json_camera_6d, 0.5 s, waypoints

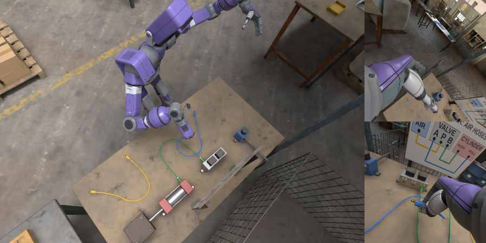R 44 81 1316, 9 33 94, 49 81 -33, 3, tips 17 34 125, 16 58 126, 6 45 62, -10 43 56. L 397 -519 1225, -11 99 6, -92 -8 -39, 96, tips 15 12 123, 21 -106 124, 4 -106 125, -13 -107 122. Base. Camera 1404, 6 -40 -92
{"right": {"position": [0.044, 0.081, 1.316], "rotation": [0.866, -0.492, 0.085, 0.490, 0.806, -0.331], "gripper": 0.003, "thumb": [0.017, 0.034, 0.125], "index": [0.016, 0.058, 0.126], "middle": [0.006, 0.045, 0.062], "ring": [-0.010, 0.043, 0.056]}, "left": {"position": [0.397, -0.519, 1.225], "rotation": [0.382, 0.094, -0.919, -0.918, -0.077, -0.390], "gripper": 0.096, "thumb": [0.015, 0.012, 0.123], "index": [0.021, -0.106, 0.124], "middle": [0.004, -0.106, 0.125], "ring": [-0.013, -0.107, 0.122]}, "base": [0.000, 0.000, 0.000]}

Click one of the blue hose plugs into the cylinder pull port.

{"right": {"position": [-0.034, 0.176, 1.289], "rotation": [0.979, -0.115, -0.167, 0.036, 0.910, -0.413], "gripper": 0.000, "thumb": [0.019, 0.058, 0.116], "index": [0.020, 0.034, 0.115], "middle": [0.006, 0.046, 0.062], "ring": [-0.010, 0.043, 0.056]}, "left": {"position": [0.397, -0.519, 1.225], "rotation": [0.382, 0.095, -0.919, -0.918, -0.077, -0.390], "gripper": 0.096, "thumb": [0.015, 0.012, 0.123], "index": [0.021, -0.106, 0.124], "middle": [0.004, -0.106, 0.125], "ring": [-0.013, -0.107, 0.122]}, "base": [0.000, 0.000, 0.000]}
